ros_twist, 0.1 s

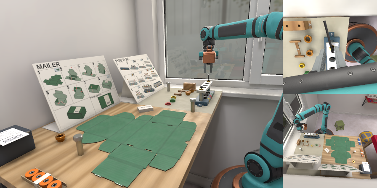R 369 -290 149, 0 0 -100, -99 -16 0, 24. Camera 228 881 331, 46 -85 -27, -89 -46 -7

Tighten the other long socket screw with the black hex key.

twist: {linear: {x: 0.000, y: 0.000, z: 0.000}, angular: {x: 0.00, y: 0.00, z: 0.00}}
gripper: {position: 0.024}
